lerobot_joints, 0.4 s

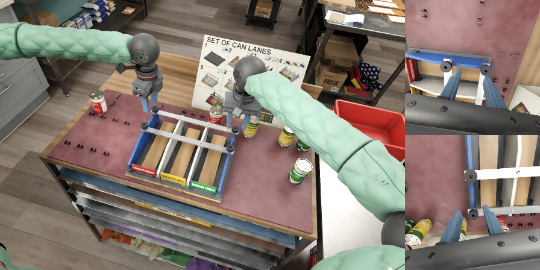R joints 120 38 -109 101 -68 86 35, 770 -141 157, 0 0 -100, -39 92 0, 40. L joints 115 44 -99 111 -71 92 -18, 698 156 158, 0 0 -100, 99 12 0, 43. Torso joints 527. Camera 190 -282 756, 60 27 -75, 48 -87 7
{"right_j1.pos": 120.0, "right_j2.pos": 37.8, "right_j3.pos": -109.0, "right_j4.pos": 100.6, "right_j5.pos": -67.5, "right_j6.pos": 85.9, "right_j7.pos": 35.1, "right_grip.pos": 37, "left_j1.pos": 114.8, "left_j2.pos": 44.4, "left_j3.pos": -98.9, "left_j4.pos": 110.9, "left_j5.pos": -71.0, "left_j6.pos": 91.7, "left_j7.pos": -17.9, "left_grip.pos": 39, "t1.pos": 527.4}

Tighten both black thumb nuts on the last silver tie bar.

{"right_j1.pos": 116.4, "right_j2.pos": 40.0, "right_j3.pos": -103.6, "right_j4.pos": 103.0, "right_j5.pos": -70.3, "right_j6.pos": 89.1, "right_j7.pos": -13.2, "right_grip.pos": 37, "left_j1.pos": 119.0, "left_j2.pos": 44.3, "left_j3.pos": -103.8, "left_j4.pos": 113.2, "left_j5.pos": -68.9, "left_j6.pos": 88.4, "left_j7.pos": 32.5, "left_grip.pos": 39, "t1.pos": 527.9}
